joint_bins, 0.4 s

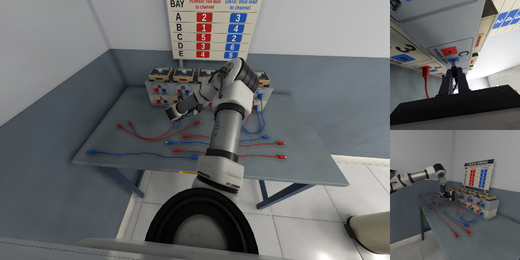R joints 17 115 -135 102 -138 107 49, 851 -19 113, 65 -76 0, 1 0 100, 12. Torso joints 606. Base. Head 5 50. Camera 247 7 544, 64 6 -76, 9 -100 0

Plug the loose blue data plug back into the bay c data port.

126 126 127 119 127 123 124 0 128 128 128 128 128 128
